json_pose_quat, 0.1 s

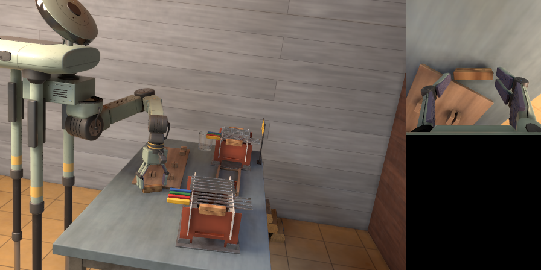R 518 -18 33, 0 0 -100, -81 -59 0, 91. Base. Camera 815 -1494 659, -8 96 -26, 99 11 11
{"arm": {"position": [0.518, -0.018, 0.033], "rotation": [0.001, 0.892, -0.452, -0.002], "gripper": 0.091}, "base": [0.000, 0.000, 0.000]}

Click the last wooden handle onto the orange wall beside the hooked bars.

{"arm": {"position": [0.518, -0.018, 0.030], "gripper": 0.071}}
